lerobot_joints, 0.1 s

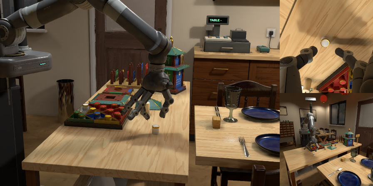R joints -26 60 -21 66 2 68 104, 729 174 86, -2 -1 -100, -49 -87 2, 46, tips 0 -35 176, 30 122 160, 0 33 178, -30 125 157. Torso joints 817. Base. Camera 1417 -949 515, -54 80 -25, 83 56 2
{"j1.pos": -25.8, "j2.pos": 59.9, "j3.pos": -20.6, "j4.pos": 66.3, "j5.pos": 2.0, "j6.pos": 68.4, "j7.pos": 104.1, "grip.pos": 30, "thumb_x.pos": 0.0, "thumb_y.pos": -35.5, "thumb_z.pos": 175.8, "index_x.pos": 30.3, "index_y.pos": 121.5, "index_z.pos": 159.9, "middle_x.pos": 0.0, "middle_y.pos": 33.3, "middle_z.pos": 178.1, "ring_x.pos": -30.3, "ring_y.pos": 124.7, "ring_z.pos": 156.9, "t1.pos": 816.7, "forward.pos": 0.0, "left.pos": 0.0, "turn_left.pos": 0.0}

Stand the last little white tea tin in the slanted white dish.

{"j1.pos": -25.4, "j2.pos": 60.9, "j3.pos": -20.2, "j4.pos": 66.2, "j5.pos": 3.7, "j6.pos": 65.9, "j7.pos": 105.1, "grip.pos": 30, "thumb_x.pos": 0.0, "thumb_y.pos": -35.6, "thumb_z.pos": 175.7, "index_x.pos": 30.3, "index_y.pos": 125.5, "index_z.pos": 155.9, "middle_x.pos": 0.0, "middle_y.pos": 33.0, "middle_z.pos": 178.0, "ring_x.pos": -30.3, "ring_y.pos": 124.8, "ring_z.pos": 156.7, "t1.pos": 816.8, "forward.pos": -0.1, "left.pos": 0.0, "turn_left.pos": 0.0}
